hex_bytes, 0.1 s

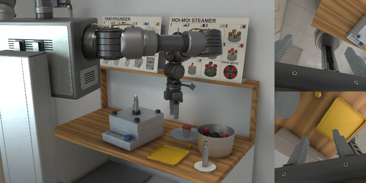R 158 529 1470, 0 100 0, 21 0 -98, 50. L -414 113 1836, 0 100 0, 92 0 -39, 110. Camera 703, -1 27 96, 100 3 0

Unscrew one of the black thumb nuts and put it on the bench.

6FD7CC7F0806809A7F8AC8007FF800800800800000
